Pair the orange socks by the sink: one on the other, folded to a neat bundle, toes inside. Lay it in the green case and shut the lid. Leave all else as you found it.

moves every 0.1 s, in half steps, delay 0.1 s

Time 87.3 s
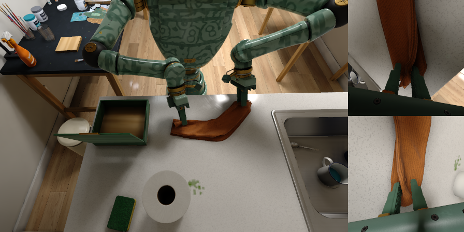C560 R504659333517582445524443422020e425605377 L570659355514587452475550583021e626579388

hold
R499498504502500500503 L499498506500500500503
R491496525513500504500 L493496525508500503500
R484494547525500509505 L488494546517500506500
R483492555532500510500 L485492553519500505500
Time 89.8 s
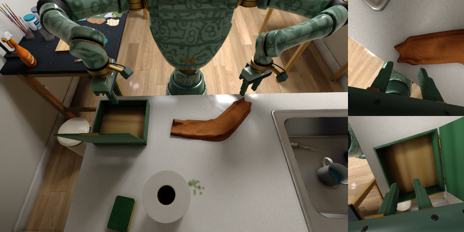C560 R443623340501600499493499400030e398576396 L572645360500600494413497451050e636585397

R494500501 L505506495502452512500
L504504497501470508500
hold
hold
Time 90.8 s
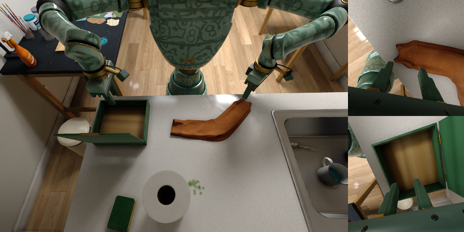C560 R442623339500600500492500400030e398576396 L573646359494600494430491429050e639588400

hold
L502516498
L503544494
L505562491
L507564491
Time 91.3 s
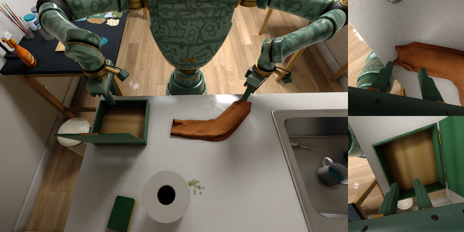C560 R442623340500600500492500400030e398576396 L574650358494600494430492429050e638590400

L503556494
L502542498
L500528502
L500514502
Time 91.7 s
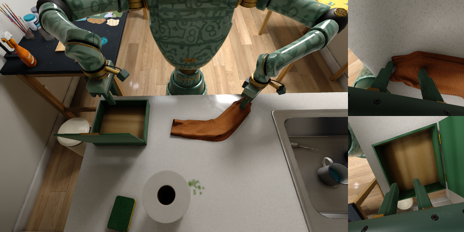C560 R442623339500600500492500400030e398576396 L574663357494600494430492429050e638596399

L500512502
L500508502
L498506500500500502490
L493504495497500505490
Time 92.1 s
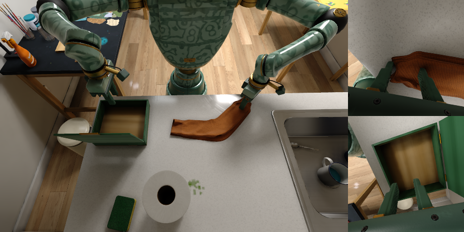C560 R442623340500600500492500400030e398576396 L574663357495600494430492429050e637596399

L488502489495500509490
L488502489493500509490
L488502489491500509490
L488500489489500512490
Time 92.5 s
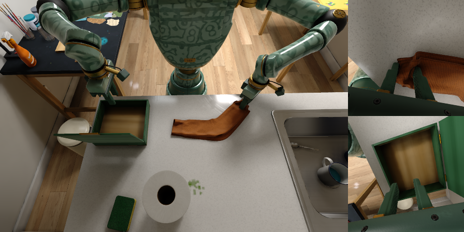C560 R442623340500600500492500400030e398576396 L573663355491599491430487429030e638596399

L491500491491500509490
L495500497495500505490
L498500498498500502494
L500500500500500502495
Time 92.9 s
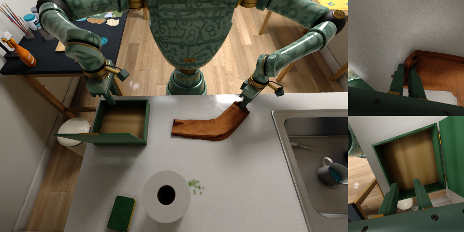C560 R442623340500600500492500400030e398576396 L571663353486598485431479431010e639598401

hold
hold
hold
L491476495505504493490
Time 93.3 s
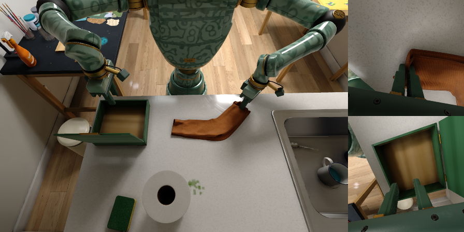C560 R442623340500600500492500400030e398576396 L571663353485598485431478430006e639598401

L482452488509510489500
L474444483510514484500
L469446482510516483500
L463450477511518478500
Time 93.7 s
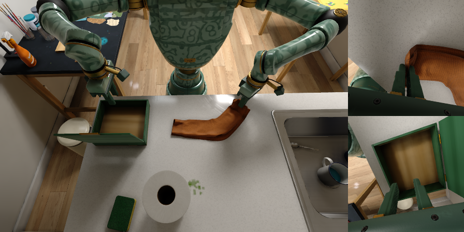C560 R442623339500600500492500400030e398576396 L566653350493599492425489435006e633593394

L458454473513518476500
L454460472515520474500
L454470472513520476500
L453486470510520483500
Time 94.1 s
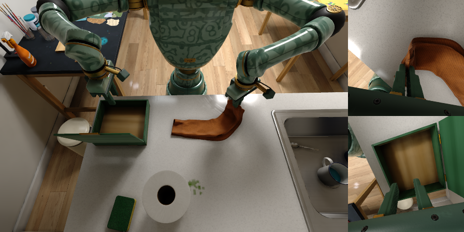C560 R442623339500600500492500400030e398576396 L557644344510599502416510447005e616583380

L451502468507520489500
L449520469505520493500
L449534469504520497500
L449544469504520499500
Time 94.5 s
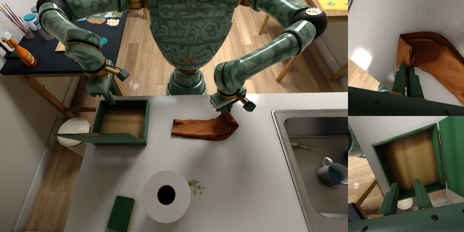C560 R442623339500600500492500400030e398576396 L546646337519598506410520461005e598580372

L452544470502518500500
L460538475500514500500
L471528482500508500500
L478524485500504502500
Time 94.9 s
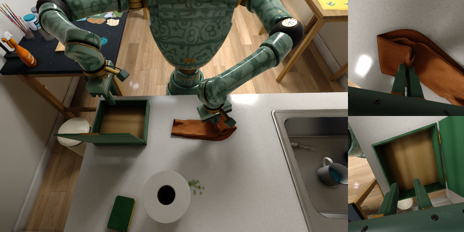C560 R442623339500600500492500400030e398576396 L536655331521598506407522472005e584585369

L480522487500504502531
L487514492
hold
L500498502498500500500
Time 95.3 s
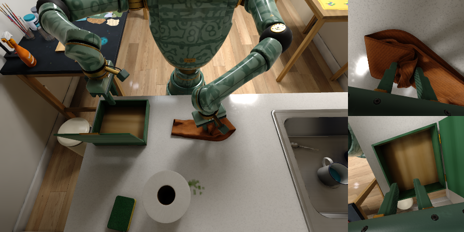C560 R442623339500600500492500400030e398576396 L533658328520598506406521474036e577589369

hold
hold
L500500500
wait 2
L481498497
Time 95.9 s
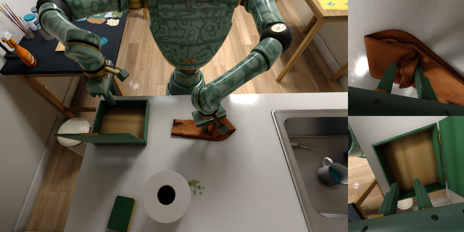C560 R442623339500600500492500400030e398576396 L533658328520598505406521474036e577589369

L460498491
L452500488
L454500488
L458494490
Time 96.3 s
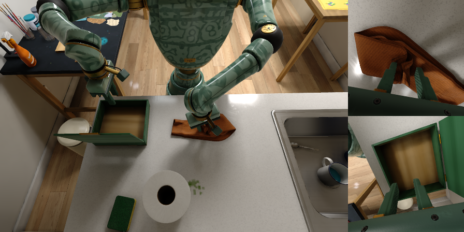C560 R442623339500600500492500400030e398576396 L526658326520598506406521474036e569590369

L462486491
L473464496
L482446502
L481446507500506502500
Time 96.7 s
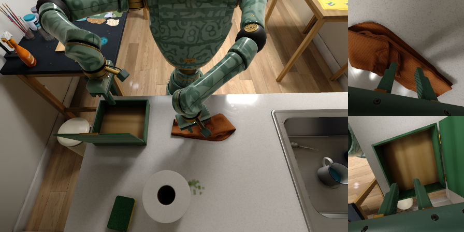C560 R442623339500600500492500400030e398576396 L518654325520598506406521474036e558589371

L469458512501514504508
L452476517499528508500
L436492521500542512506
L430502522498548514500
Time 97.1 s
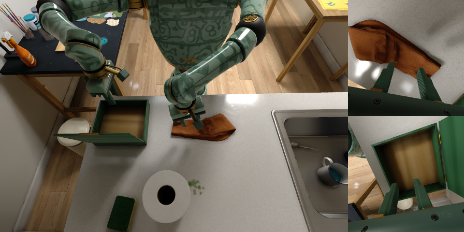C560 R442623339500600500492500400030e398576396 L510646327518598503403518485044e556583372

L430506522498548514500
L457504514499530510500
L485500506
hold
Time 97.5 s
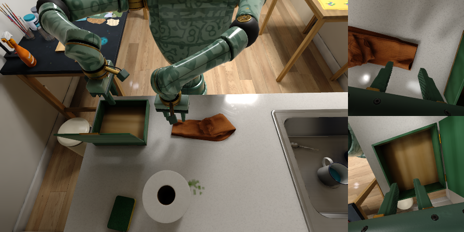C560 R442623340500600500492500400030e398576396 L497646331509600498402509516050e552584373

hold
L502504500
L508528497500496500500
L513554494500494500500
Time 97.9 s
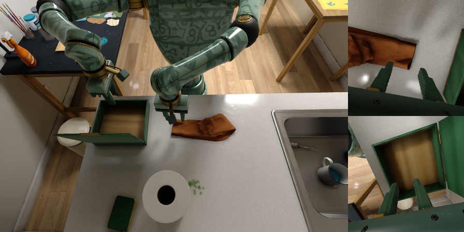C560 R442623339500600500492500400030e398576396 L497647331508600498402508516050e552584373

L513566494500494500500
L509564495500496500500
L504550499
L502534502
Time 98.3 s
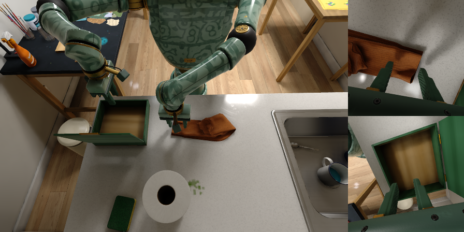C560 R442623339500600500492500400030e398576396 L500660329508600499401508512050e552592373

L502520500
L502516500
L500510502
L502506502499500496490
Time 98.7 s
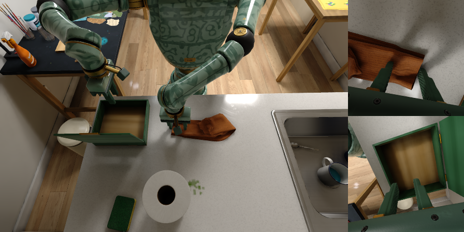C560 R442623340500600500492500400030e398576396 L500663329507600499401507512050e552594373

L508506501499500494490
L514504500499500492490
L520504499501500490500
L520502497500500486500
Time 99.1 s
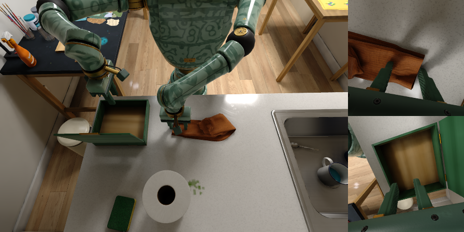C560 R442623340500600500492500400030e398576396 L500663329510600498401510512050e552594373

L520502497498500484500
L518502500498498484490
L512502500498500488490
L506502501499500494462
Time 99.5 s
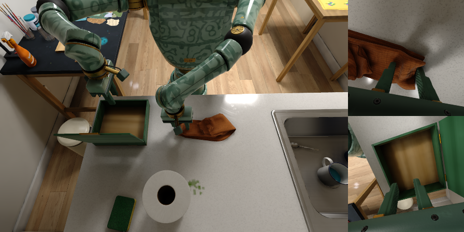C560 R442623340500600500492500400030e398576396 L504662329519598497402519511038e550593374

hold
hold
hold
hold
hold
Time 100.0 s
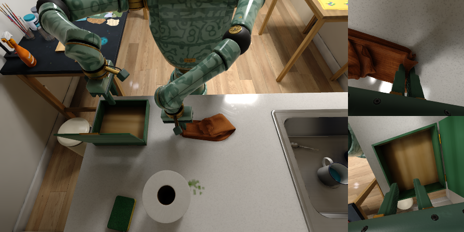C560 R442623339500600500492500400030e398576396 L505662329522598497403522511006e549593374

hold
L510474499501500508500
L522450499502498516500
L532442498503498522500
L536446499504496526500
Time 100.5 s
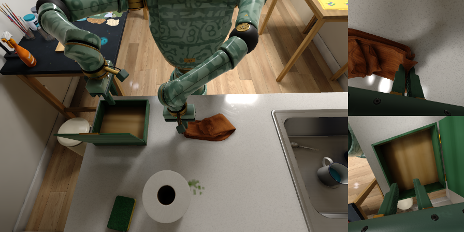C560 R442623339500600500492500400030e398576396 L507657329516599498402517511006e556589372

L542450498504496530500
L548456497503496534500
L552466499503494536500
L554478499503494536500
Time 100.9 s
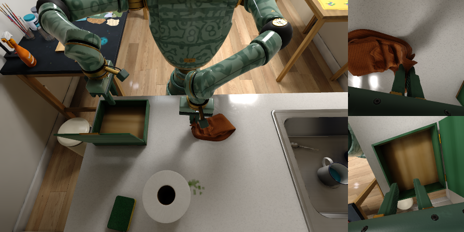C560 R442623339500600500492500400030e398576396 L516646328495600499400495508006e579585369

L552494499503496534500
L550508497503496534500
L550518497503496536500
L550522497503496534500
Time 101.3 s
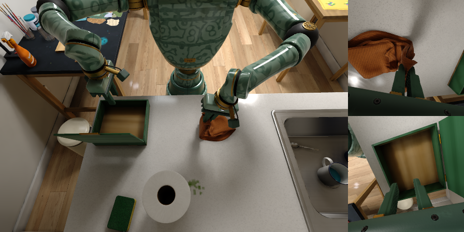C560 R442623339500600500492500400030e398576396 L528645327469595500405469504006e601592373

L542524498502496526500
L532522500500498518500
L524522499500500514500
L522522499502500512520
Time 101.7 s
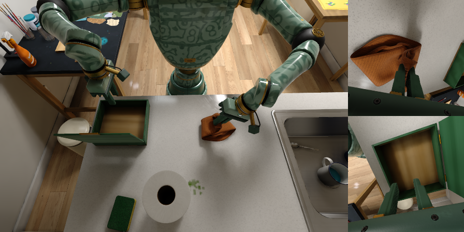C560 R442623339500600500492500400030e398576396 L537650327450587500413450501006e614601380

L514516500501500508500
hold
hold
hold
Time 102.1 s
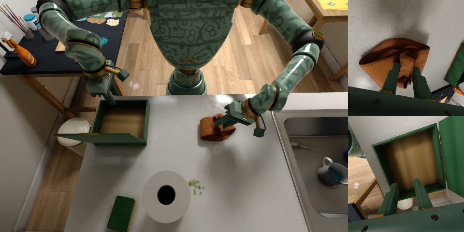C560 R442623339500600500492500400030e398576396 L540653327445584501416445501026e617604382

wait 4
L498498502
hold
L500498502
hold
hold
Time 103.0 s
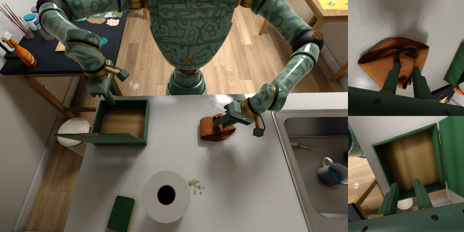C560 R442623339500600500492500400030e398576396 L540653327445584501416445501026e616604382

L524484501499500496503
L546470500499500494504
L555462501499500492500
R506500501500500500508 L553458503501500490500
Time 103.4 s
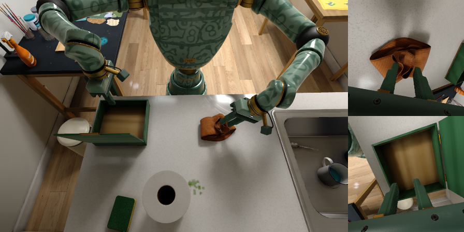C560 R442623339500600500492500400030e398576396 L546649327448585500415448501030e619602383

R534506497 L551440505500500486500
R566512495500502500509 L551426507500500482500
R588514492 L556424508501500480500
R596516491500500500509 L562434512501500480500
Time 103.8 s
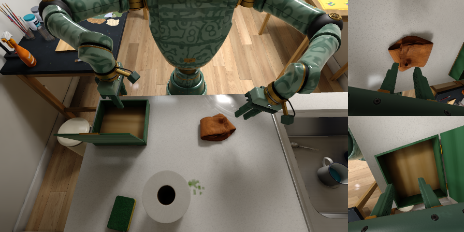C560 R452625338500600500491500400047e401576393 L558635328458591500409458501030e624592385

R598518491500500500500 L574454512501500480500
R598516491500502500509 L587474514501500478500
R598516491 L597488515499500478500
R598516491500500500509 L601498516499500478500
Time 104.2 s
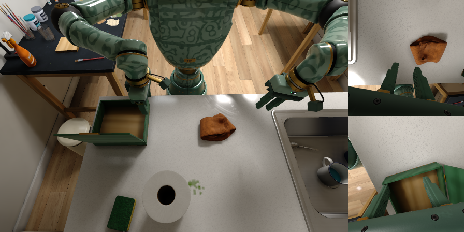C560 R473629336500600500490500400065e415575382 L575626330473596500404473501030e629582390

R598516491 L603502516501500476500
R598516491498502498509 L601506514501500476500
R598518491498502498500 L593510514500500474500
R598518491500502498509 L579510513500500474500
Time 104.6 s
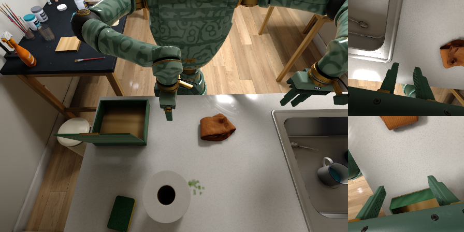C560 R495633334500600500489500401083e432576374 L598627333489599500401489501030e636579397

R598518491 L547506508500502484500
R595516489498500500509
R595516489498500500500 L500500502500500498500
R595516489500502498509
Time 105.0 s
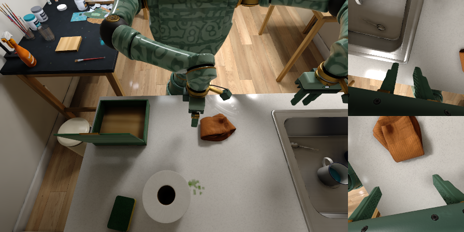C560 R517637331499600500489500401101e453579370 L606628335499600500400499502030e638577400

R597516489
R591516489
R556510494
hold
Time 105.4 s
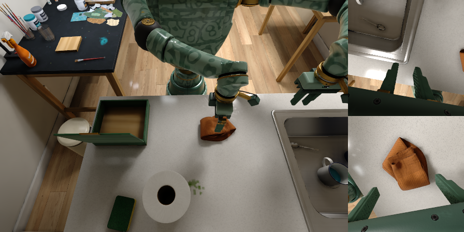C560 R537641329500600501488501401110e478584373 L606629335500600500400500501030e638577400

R498498498
hold
hold
hold
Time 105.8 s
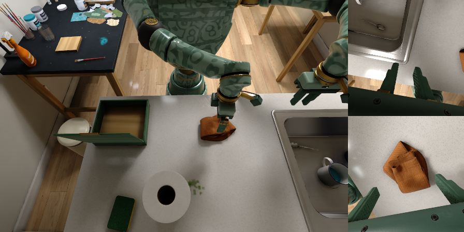C560 R537641329500600500488500401110e481584374 L606628335500600500400500501030e638577400

hold
R496498501
hold
hold
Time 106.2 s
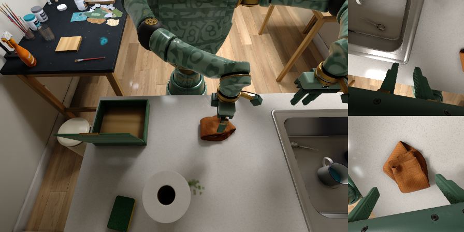C560 R537641329500600500488500401110e480584374 L606628335499600500400499501030e638577400

R498500502
hold
hold
R498524498500488500500
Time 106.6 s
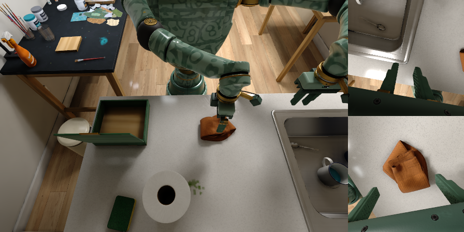C560 R537641329500600500488500401110e480584373 L606628335499600500400499501030e638577400

R497552494500476500500
R497560494500476500500
R497558496498482500500
R498558500
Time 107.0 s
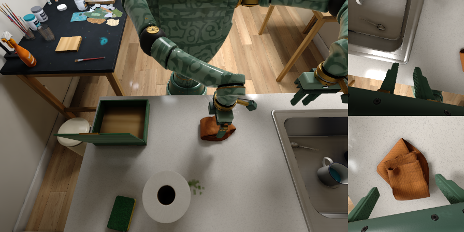C560 R536652328500600501503501400110e481590374 L606629335499600500400499501030e638577400

R498554502
R500540500
R500526500
hold
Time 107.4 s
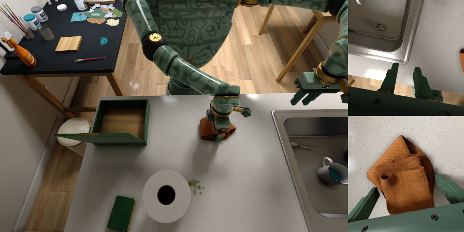C560 R536662328500600500505500400110e482597374 L606629335499600500400499501030e638577400

R500502502
hold
R500498502500498500460
R500498500500498500460
R500498500500500500460
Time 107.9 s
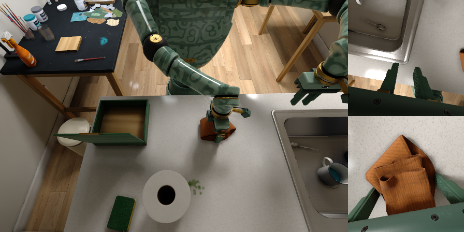C560 R536663328500600500506500400110e482598375 L606629335499600500400499501030e638577400

hold
hold
hold
R498500502500500500490
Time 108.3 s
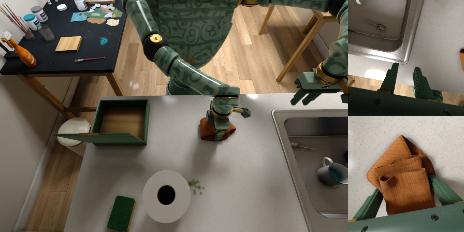C560 R536663328500600500506500400074e482598375 L606629335499600500400499501030e638577400

R498500502500500500490
R500500500500500500490
R500498500500500500490
R500498502500500500490
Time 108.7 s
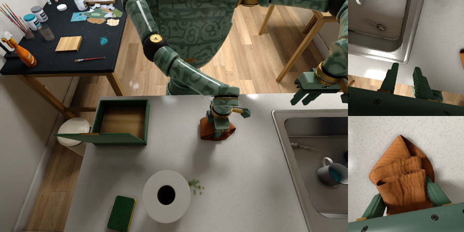C560 R536663328500600500506500400065e482598375 L606628335499600500400499501030e638577400

R500498500500500500490
R500500500500500500490
R500500502500500500490
R498500502500500500490
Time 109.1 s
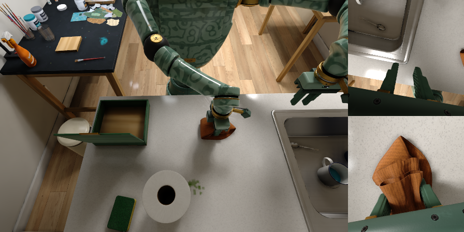C560 R536663328500600500506500400038e482598375 L606628335499600500400499501030e638577400

R498498500500500500490
R500498500500500498490
R500500502500500498494
hold
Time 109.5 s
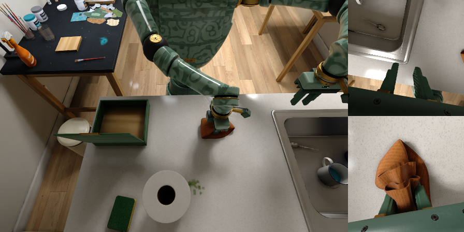C560 R536663328500600500506500400023e482598375 L606628335499600500400499501030e638577400

hold
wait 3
R496472501e491476493
R490444501
R480432503
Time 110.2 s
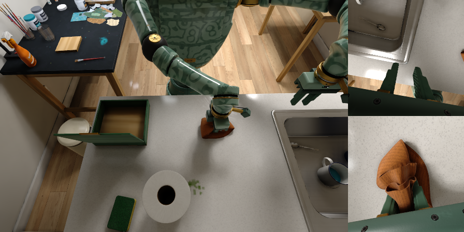C560 R536661328500600500506500400022e480596374 L606629335499600500400499501030e638578400

R471432506500500500503
R452432505
R438432504
R426444506502500502497
